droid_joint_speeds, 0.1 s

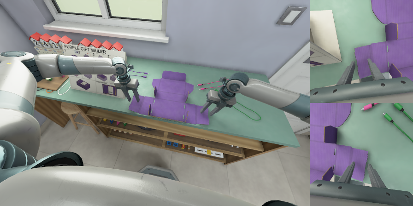R joints 68 48 -85 109 76 -77 61, 550 -222 835, 0 14 -99, -1 -99 -14, 50. L joints 78 50 -99 108 81 -68 59, 555 243 834, 0 -14 -99, -1 -99 14, 50. Torso joints 735. Base. Head 11 54. Camera 127 15 1450, 57 12 -82, 20 -98 0

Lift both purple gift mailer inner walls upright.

[-0.12, -0.12, -0.05, -0.15, -0.12, 0.10, -0.01, 0.61, -0.14, -0.11, -0.03, -0.12, -0.12, 0.11, 0.03, 0.61, -0.002, 0.000, 0.000, 0.00, 0.00, 0.00]
